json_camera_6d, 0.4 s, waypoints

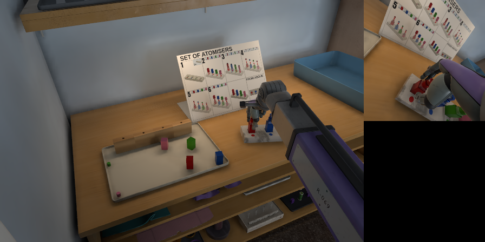R 279 7 1010, 5 81 58, 0 -58 81, 35, tips 15 22 122, 24 72 123, 6 73 123, -8 29 71, -18 31 63. Base. Camera 1466, -5 -82 -57
{"arm": {"position": [0.279, 0.007, 1.010], "rotation": [-0.999, 0.039, 0.025, -0.002, -0.580, 0.814], "gripper": 0.035, "thumb": [0.015, 0.022, 0.122], "index": [0.024, 0.072, 0.123], "middle": [0.006, 0.073, 0.123], "ring": [-0.008, 0.029, 0.071], "little": [-0.018, 0.031, 0.063]}, "base": [0.000, 0.000, 0.000]}

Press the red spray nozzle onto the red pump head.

{"arm": {"position": [0.278, -0.003, 1.002], "rotation": [-0.999, 0.039, 0.025, -0.002, -0.580, 0.814], "gripper": 0.035, "thumb": [0.015, 0.022, 0.122], "index": [0.024, 0.073, 0.123], "middle": [0.006, 0.073, 0.123], "ring": [-0.009, 0.031, 0.076], "little": [-0.018, 0.032, 0.069]}, "base": [0.000, 0.000, 0.000]}
